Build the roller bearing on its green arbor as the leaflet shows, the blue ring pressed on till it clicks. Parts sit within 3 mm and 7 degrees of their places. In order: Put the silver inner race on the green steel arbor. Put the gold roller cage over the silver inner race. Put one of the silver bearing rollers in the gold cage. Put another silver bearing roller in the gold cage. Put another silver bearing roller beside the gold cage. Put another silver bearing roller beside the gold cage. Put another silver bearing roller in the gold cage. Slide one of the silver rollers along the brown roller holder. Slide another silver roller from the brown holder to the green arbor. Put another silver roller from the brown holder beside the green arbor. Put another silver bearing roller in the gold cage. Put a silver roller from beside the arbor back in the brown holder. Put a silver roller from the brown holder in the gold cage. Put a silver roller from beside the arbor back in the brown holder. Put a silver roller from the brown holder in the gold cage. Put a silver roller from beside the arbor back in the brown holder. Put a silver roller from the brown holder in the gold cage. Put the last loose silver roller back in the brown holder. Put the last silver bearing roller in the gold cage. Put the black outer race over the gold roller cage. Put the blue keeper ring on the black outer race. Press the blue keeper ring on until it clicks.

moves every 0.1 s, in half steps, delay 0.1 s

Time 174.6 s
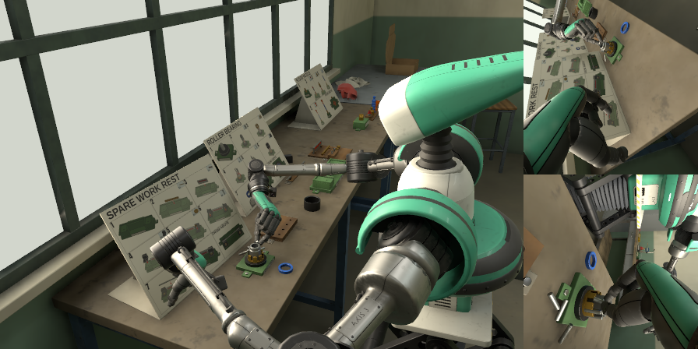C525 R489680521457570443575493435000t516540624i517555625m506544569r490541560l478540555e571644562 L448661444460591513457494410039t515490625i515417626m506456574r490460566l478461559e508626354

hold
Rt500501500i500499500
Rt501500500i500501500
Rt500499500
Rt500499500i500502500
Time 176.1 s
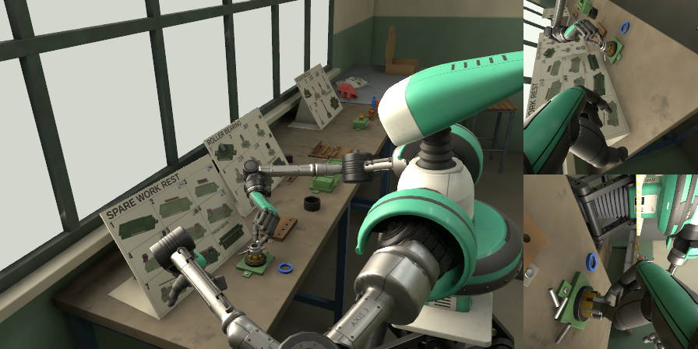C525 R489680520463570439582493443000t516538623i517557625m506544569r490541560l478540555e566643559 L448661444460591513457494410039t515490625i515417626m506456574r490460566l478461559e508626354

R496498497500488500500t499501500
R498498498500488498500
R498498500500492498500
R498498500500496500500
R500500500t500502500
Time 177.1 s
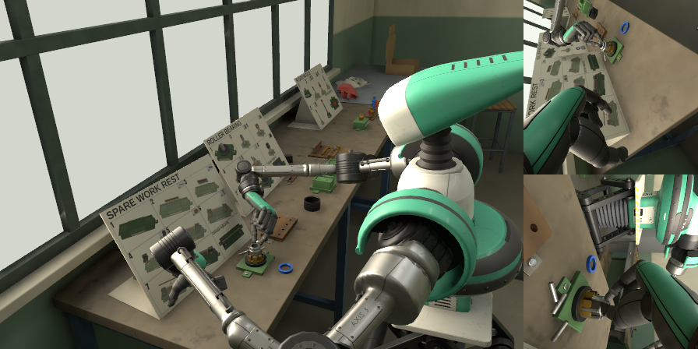C525 R488680520469570436586493450000t516538624i516557625m506544569r490541560l478540555e562641556 L448661444460591513457495410039t515490625i515417626m506456574r490460566l478461559e508626354

Rt500502500m500500505r500499505l500500504
Rt499503499i500498499m500500503r500500503l501500502
Rt499504499i500496499m500500501r500500501l501500500
Rm500500497r500501498
Rr500501498l500500498
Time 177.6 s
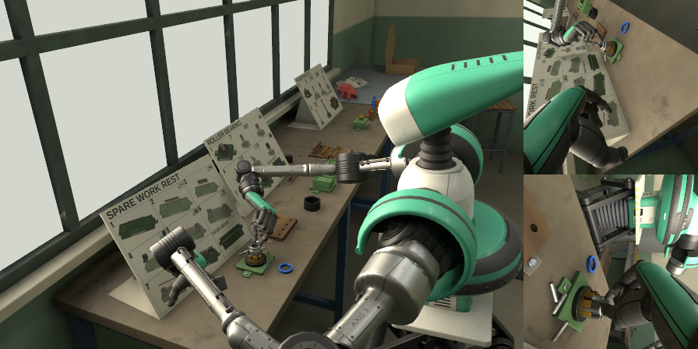C525 R488680520469570436586493450000t515539624i516557625m506544571r490541563l479540557e562641556 L448661444460591513457495410039t515490625i515417626m506456574r490460566l478461559e508626354

R500498500
R500496500t501504499m500500499r499500499
R502496502
R502496502498500502500
R504498503495502505500
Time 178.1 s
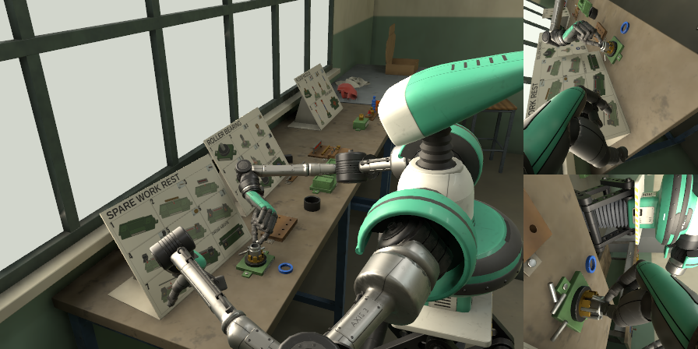C525 R488679520469570436586493450000t516539624i516556625m506544569r490541561l479540555e562641556 L448661444460591513457495410039t515490625i515417626m506456574r490460566l478461559e508626354

R504500503491506506500e518504513
R506500503486508510500t500503499i500498499l500501500
R506500503482508511500
R506502503481508513500
R505502505481510513500
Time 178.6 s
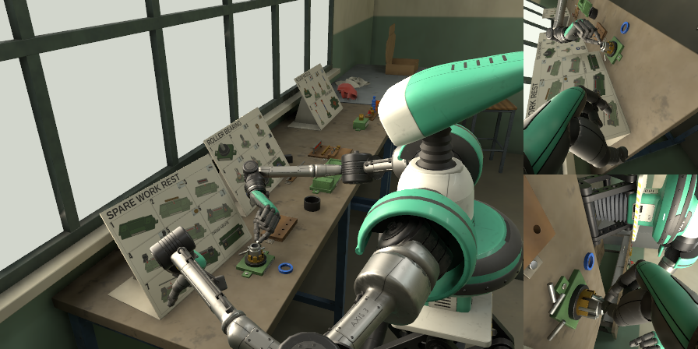C525 R489679521458558430583494445000t516542624i516555624m506544569r490541561l478540555e568645560 L448661444460591513457495410039t515490625i515417626m506456574r490460566l478461559e508626354

R505502505482510511500i500499500
R503502505484508509500t499501501i500500501m500500506r500499505l501499504
R504504501486506508500i500499501
R502502500i500497501
R502500500497502504500t500502500i500496500
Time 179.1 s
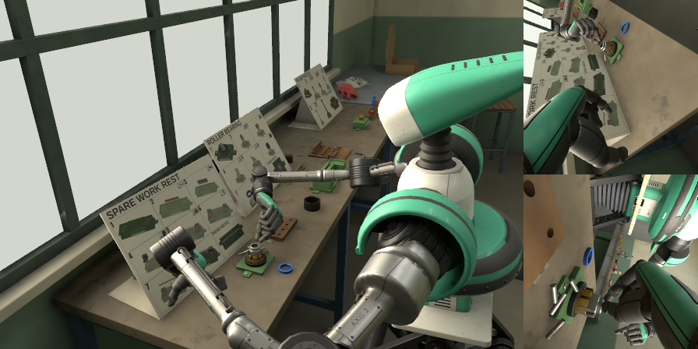C525 R490679522450546427580493441000t515542625i516555626m506543574r490540566l479539559e573648561 L448661444460591513457495410039t515490625i515417626m506456574r490460566l478461559e508626354

R500498500500500502500t501504499i501496499m500500499
Rt501507498i501494498m500500497r500501498l500500498
Ri501495498r500500497
Rm500500497l500500497
R502490502t500504498i500496498l501500499
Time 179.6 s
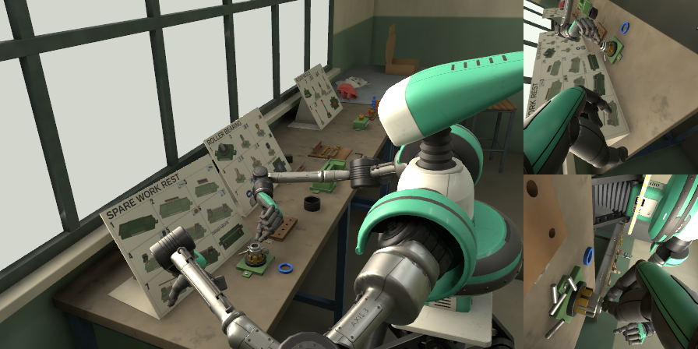C525 R490679522449545426580493441000t515542625i516553626m506544571r490540563l478539557e574649561 L448661444460591513457495410039t515490625i515417626m506456574r490460566l478461559e508626354

R503474507t500498499i500501499m500500501r500500501l501500501
R508460514500506498500t500491500i499507500m500500503r500500502l500500502
R511452520499514492500t500489500i499509500m500500503
R515464529500532480500r500500502l500500502
R516486535498554467500m500500501
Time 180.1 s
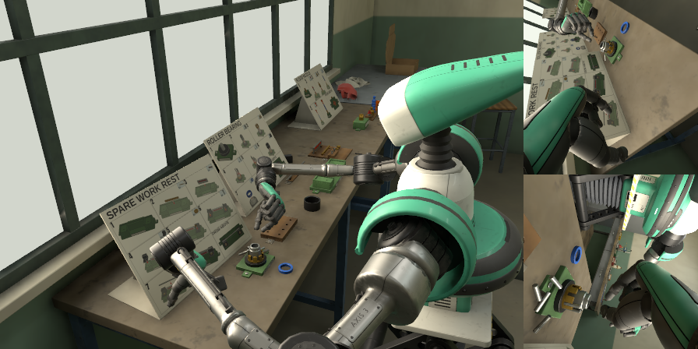C525 R491670525446547430575490435004t515534624i516561625m507544574r490540565l478539558e577647564 L448661444460591514457495410039t515490625i515417626m506456574r490460566l478461559e508626354

R516502537497568459500e595488538
R515506539498574457500e595476536
R513508539498574457500e590470529
R511508539498574457500e579464523
R509510538498574457500e565456520
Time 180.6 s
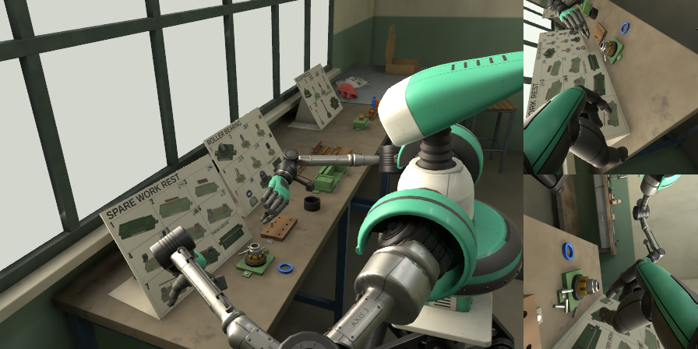C525 R494672537436570468515471406007t515531624i515563625m507544574r490540566l478539560e599643572 L448661444460591514457495410039t515490625i515417626m506456574r490460566l478461559e508626354

R507508540498576457500
R507508542498576457500
R506508544498576457500
R504510543498576457500
R504508545500576455500
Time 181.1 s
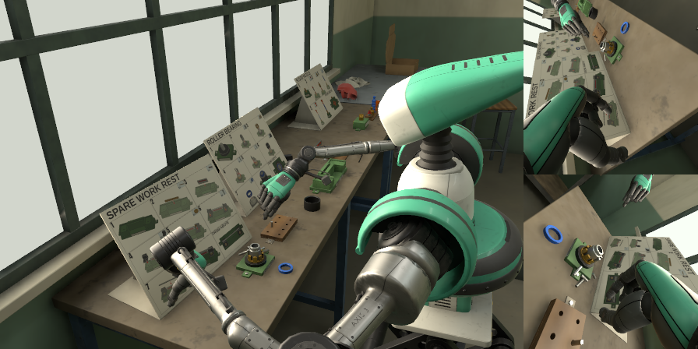C525 R497675550460592503442477422007t515531624i515563625m507544574r490540566l478539560e611631576 L448661444460591513457495410039t515490625i515417626m506456574r490460566l478461559e508626354

R502510545500572457500
R500514543499566461500
R502522533501550472500
R501530518501528484500
R501528506501510492500
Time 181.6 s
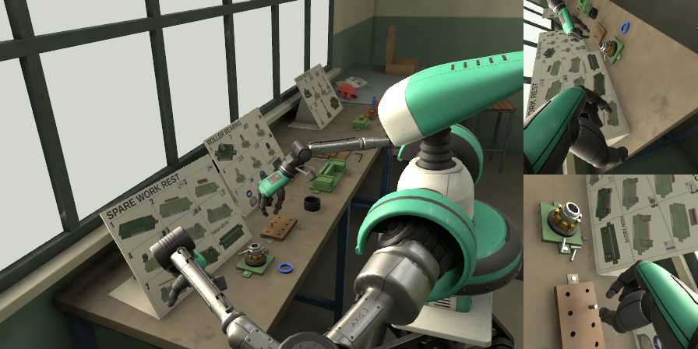C525 R499680560496599514406502465007t515531624i515563625m507544574r490540566l478539560e606629577 L448661444460591513457495410039t515490625i515417626m506456574r490460566l478461559e508626354

hold
hold
hold
R500510498
R502520498
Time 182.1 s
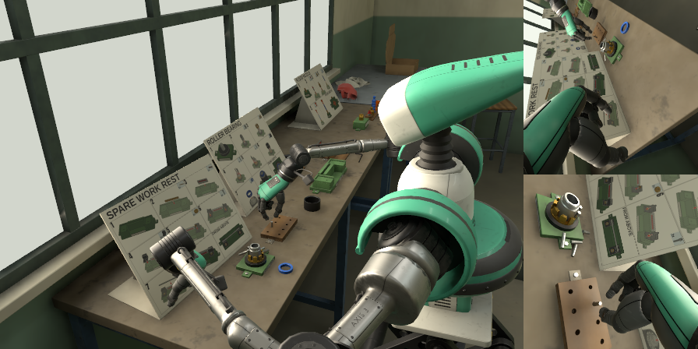C525 R499683560499599514406504467007t515531624i515563625m507544574r490540566l478539560e605630577 L448661444460591513457495410039t515490625i515417626m506456574r490460566l478461559e508626354

R502524498
R502522500
hold
R500504498
hold
